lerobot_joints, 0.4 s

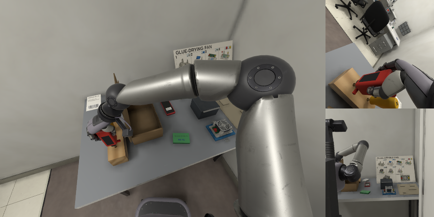R joints 129 2 67 100 -32 -33 -45, 334 220 183, 12 4 -99, -34 94 0, 36, tips 13 11 104, 18 60 106, 3 60 105, -11 60 102. Torso joints 718. Base. Head 2 50. Camera 129 3 587, 65 3 -76, 4 -100 0
{"j1.pos": 128.7, "j2.pos": 2.4, "j3.pos": 67.1, "j4.pos": 100.4, "j5.pos": -31.6, "j6.pos": -32.8, "j7.pos": -44.6, "grip.pos": 45, "thumb_x.pos": 13.0, "thumb_y.pos": 11.2, "thumb_z.pos": 104.4, "index_x.pos": 18.5, "index_y.pos": 59.8, "index_z.pos": 105.5, "middle_x.pos": 3.3, "middle_y.pos": 60.2, "middle_z.pos": 104.5, "ring_x.pos": -10.6, "ring_y.pos": 59.9, "ring_z.pos": 102.1, "t1.pos": 717.7, "forward.pos": 0.0, "left.pos": 0.0, "turn_left.pos": 0.0, "pan.pos": 2.3, "tilt.pos": 49.5}

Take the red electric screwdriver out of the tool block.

{"j1.pos": 131.6, "j2.pos": 3.9, "j3.pos": 70.5, "j4.pos": 97.8, "j5.pos": -29.2, "j6.pos": -38.6, "j7.pos": -44.2, "grip.pos": 26, "thumb_x.pos": 14.7, "thumb_y.pos": 41.1, "thumb_z.pos": 96.3, "index_x.pos": 17.4, "index_y.pos": 40.1, "index_z.pos": 99.4, "middle_x.pos": 3.4, "middle_y.pos": 52.8, "middle_z.pos": 102.4, "ring_x.pos": -10.3, "ring_y.pos": 56.3, "ring_z.pos": 101.1, "t1.pos": 717.9, "forward.pos": 0.0, "left.pos": 0.0, "turn_left.pos": 0.0, "pan.pos": 2.3, "tilt.pos": 49.5}
